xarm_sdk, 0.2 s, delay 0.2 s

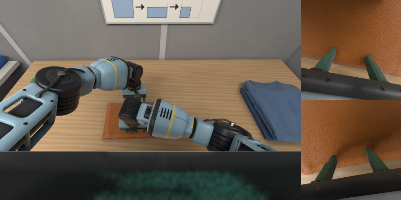R 386 70 829, 15 2 -99, 5 -100 -1, 70. L 526 75 828, -16 -1 -99, -4 100 0, 70. Base. Head 0 52. Camera 88 0 1434, 62 0 -79, 0 -100 0
right.set_servo_cartesian([386.1, 69.9, 829.5, -179.4, -8.9, 2.6])
right.set_gripper_position(544)
left.set_servo_cartesian([526.4, 74.9, 827.6, -179.7, -9.2, -177.5])
left.set_gripper_position(544)
base.move(0.0, 0.0, 0.0)
head.move(0.0, 52.0)

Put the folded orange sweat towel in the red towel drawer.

right.set_servo_cartesian([386.1, 69.7, 816.4, -179.4, -8.9, 2.6])
left.set_servo_cartesian([526.6, 74.8, 815.3, -179.8, -9.1, -177.5])
base.move(-0.2, 0.0, 0.0)
